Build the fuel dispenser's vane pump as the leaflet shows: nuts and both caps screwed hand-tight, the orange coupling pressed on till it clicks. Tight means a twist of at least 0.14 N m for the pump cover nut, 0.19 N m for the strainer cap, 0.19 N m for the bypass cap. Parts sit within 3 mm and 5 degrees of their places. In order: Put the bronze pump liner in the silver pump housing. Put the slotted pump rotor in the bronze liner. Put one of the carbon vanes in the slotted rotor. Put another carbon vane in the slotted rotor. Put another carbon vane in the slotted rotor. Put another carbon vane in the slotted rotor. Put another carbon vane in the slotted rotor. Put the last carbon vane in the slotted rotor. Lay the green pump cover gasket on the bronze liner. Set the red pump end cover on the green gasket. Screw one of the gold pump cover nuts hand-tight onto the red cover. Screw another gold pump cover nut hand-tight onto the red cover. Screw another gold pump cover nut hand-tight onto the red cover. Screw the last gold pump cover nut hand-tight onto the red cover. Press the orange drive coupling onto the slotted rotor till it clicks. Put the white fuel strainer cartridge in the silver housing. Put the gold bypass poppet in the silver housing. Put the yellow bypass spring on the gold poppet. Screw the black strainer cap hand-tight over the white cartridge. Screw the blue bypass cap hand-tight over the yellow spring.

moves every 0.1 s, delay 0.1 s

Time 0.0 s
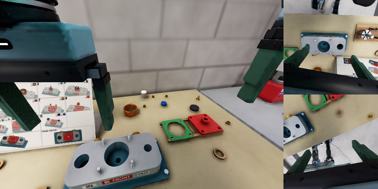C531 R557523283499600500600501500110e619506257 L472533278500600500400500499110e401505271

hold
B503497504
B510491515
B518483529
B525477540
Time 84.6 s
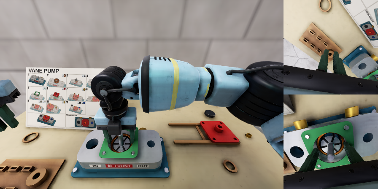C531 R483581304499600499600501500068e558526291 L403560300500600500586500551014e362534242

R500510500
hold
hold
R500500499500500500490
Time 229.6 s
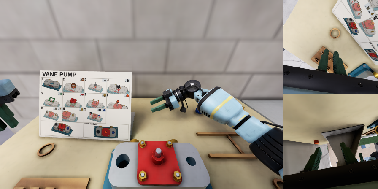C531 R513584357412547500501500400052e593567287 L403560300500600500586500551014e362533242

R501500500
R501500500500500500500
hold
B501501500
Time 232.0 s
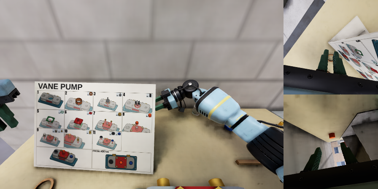C531 R510583357412547500501500400052e591567288 L403560300500600500586500551014e362533242

R454503498
R451507499500501500500
R452509500
R452511500
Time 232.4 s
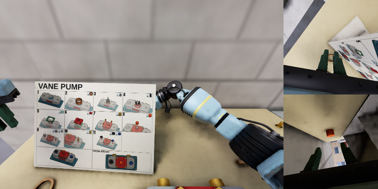C531 R490585356412547500500500400052e580567291 L403560300500600500586500551014e362533242

R454510500
R463507500
R474505500
R487503501
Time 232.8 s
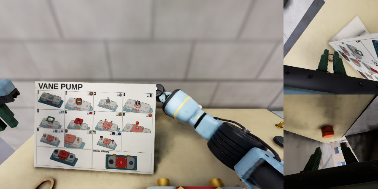C531 R472589356412547500500500400052e564568292 L403560300500600500586500551014e362533242

hold
R500500500
hold
R502502500
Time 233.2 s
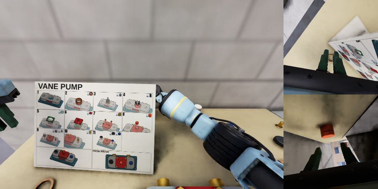C531 R470590356412547500500500400052e561567292 L403560300500600500586500551014e362533242

R508509499
R513517498
R510522499500499500500
R504521500
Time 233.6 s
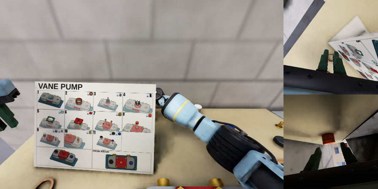C531 R473595356412547500500500400052e564570292 L403560300500600500586500551014e362533242

R499513499
R499504500
hold
hold
R500500500500500500460
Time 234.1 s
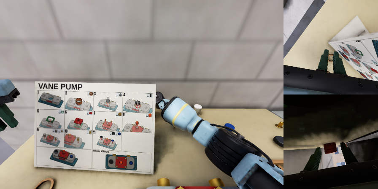C531 R474599356412547500501500400052e563573291 L403560300500600500586500551014e362533242

R500500500500500500460
R500500500500500500460
R500500500500500500462
hold
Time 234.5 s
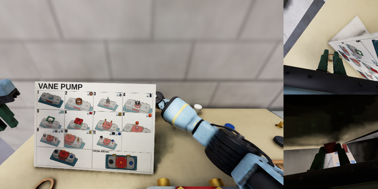C531 R473599356412547500501500400031e563573291 L403560300500600500586500551014e362533242

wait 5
R501500499
hold
hold
hold
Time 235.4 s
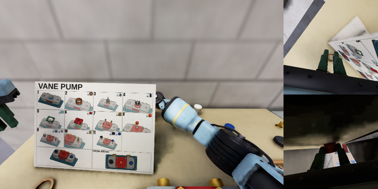C531 R474599356412547500501500400031e564573291 L403560300500600500586500551014e362533242

R512495500
R525489500
R537483500
R543480499
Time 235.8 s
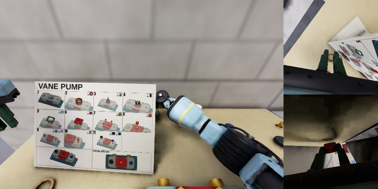C531 R481596356412547500500500400031e569573291 L403560300500600500586500551014e362533242

R547480497500498500500
R547481492499495500500
R547483486499492500500
R547486482500491500500
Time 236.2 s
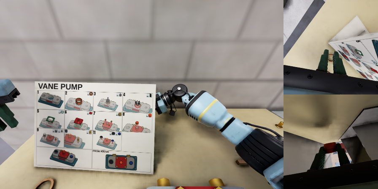C531 R502587353412547496505500400031e585570289 L403560300500600500586500551014e362533242

R546488479499491500500
R546488476499490500500e531494488
R544487473499490500500e531493487
R542486470499490501500
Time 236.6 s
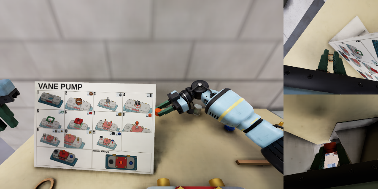C531 R522582344413547484518500402031e599568284 L403560300500600500586500551014e362533242

R538486466499490501500
R535487463500490500500
R531487459500490500500
R527486456499490501500
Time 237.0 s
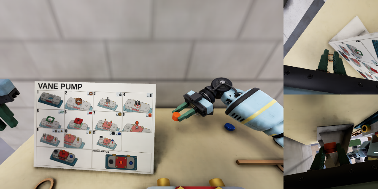C531 R539575328416547472532501405031e613567276 L403560300500600500586500551014e362533242

R520486453499490500500
R514486450499490500500e523494478
R508487448499490501500e521494478
R502487447499490501500e518497479
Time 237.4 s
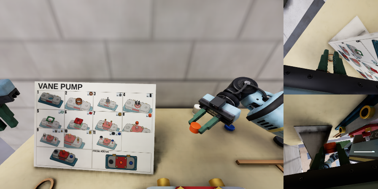C531 R547570307421547460545500411031e625566266 L403560300500600500586500551014e362533242

R496488447499490500500e514497483
R492489449499490500500e510497487
R488489450499490501500e507496491
R484490450499490501500
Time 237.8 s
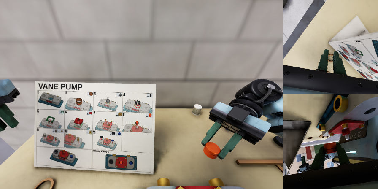C531 R545565284428547449557500418031e632564258 L403560300500600500586500551014e362533242

R481492451499490501500
R480493453499491501500
R482496463499493501500
R487498474500494500500
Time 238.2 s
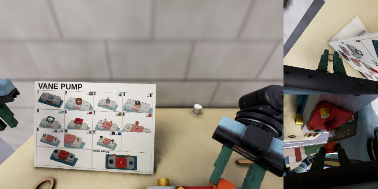C531 R537561264435546439568499427031e632563257 L403560300500600500586500551014e362533242

R493499486
R497500496
hold
hold
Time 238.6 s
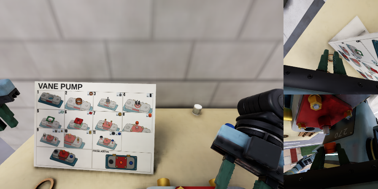C531 R535561258438547437571499430031e631564258 L403560300500600500586500551014e362533242

R500509501500500501500
R499517502500501501500e503504494
R500517502
R500512501
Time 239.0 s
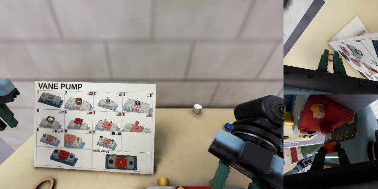C531 R534566259437546437570500429031e632565257 L403560300500600500586500551014e362533242

R500507500500500500500
hold
hold
hold
R500503500
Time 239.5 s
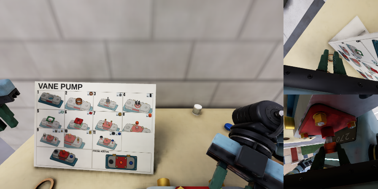C531 R535568259437545437570500429031e632566256 L403560300500600500586500551014e362533242

R500506500
R500509500
R499509500
R499510500
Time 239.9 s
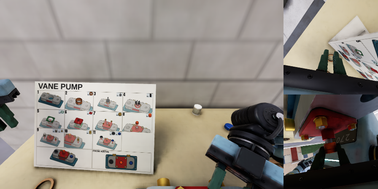C531 R535570259436545437570500429031e632567256 L403560300500600500586500551014e362533242

R500512500
hold
R500508500
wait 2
R499503500
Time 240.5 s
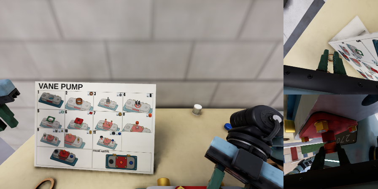C530 R535571259436544437570500429031e632568255 L403560300500600500586500551014e362533242

R500498500
R500497500
hold
hold
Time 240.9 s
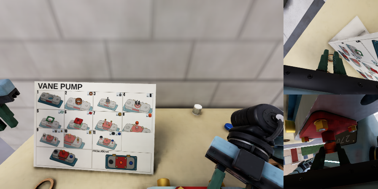C531 R535571259437546438570500429031e632567255 L403560300500600500586500551014e362533242

R500497500499500501513
hold
hold
R500501500500500500500
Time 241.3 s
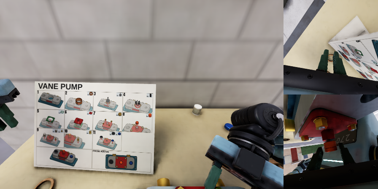C531 R535570259437546437570500429044e632567255 L403560300500600500586500551014e362533242

hold
hold
R500500500
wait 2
R500489500
R500480503501500500516
R502485516503498497500
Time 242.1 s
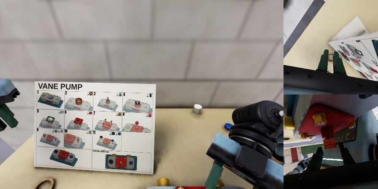C531 R535567259437546437570500429044e632567256 L403560300500600500586500551014e362533242

R505495530506496494500e485491523
R506501537507495493500e483491524
R507504537508495493500e483492522
R508506536508495493500
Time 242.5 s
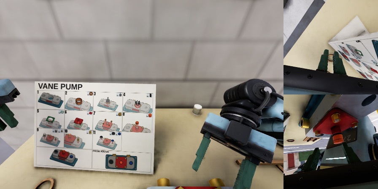C531 R537565272445556438574500433060e627564264 L403560300500600500586500551014e362533242

R509507536508495493500
R510507537509495493500
R511507537509495493500
R512508536509495493500e488483513
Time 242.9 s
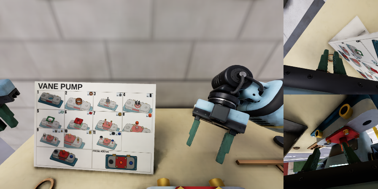C531 R541567288455568442579500439060e619561273 L403560300500600500586500551014e362533242

R512508536509495493500e490475511
R514507536509495494500e491474509
R515508536509495494500e491474508
R516508536509495494500e491474507
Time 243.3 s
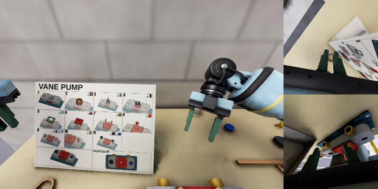C531 R547571304466579448584500445060e614553278 L403560300500600500586500551014e362533242

R516507536510495494500e490475506
R517507536510495495500e490477505
R518507536510494495500e488477506
R518508535510495494500e487480504
